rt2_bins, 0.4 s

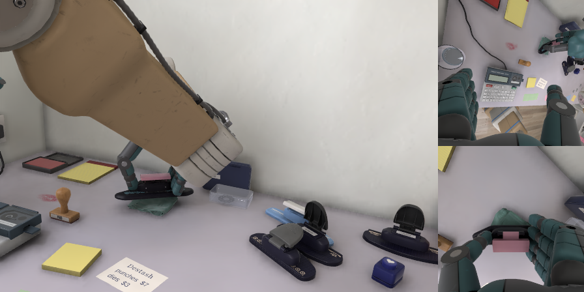R 535 -524 67, 7 -3 -100, -15 -99 2, 77, tips 0 -55 180, 43 48 184, 14 48 184, -14 48 184, -43 48 184. L 598 -119 270, -15 -40 -90, -40 -81 42, 156, tips 0 97 180, 43 -93 183, 14 -93 183, -14 -93 183, -43 -93 183. Camera -293 -282 426, 86 -43 -29, -43 -90 7

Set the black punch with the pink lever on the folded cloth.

0 127 132 128 128 127 207 153 128 128 128 128 128 128 128 128 128 128 128 128 128 128 128 128 128 128 128 128 128 0 128 128 128 128 128 128 128 128 128 128 128 128 128 128 128
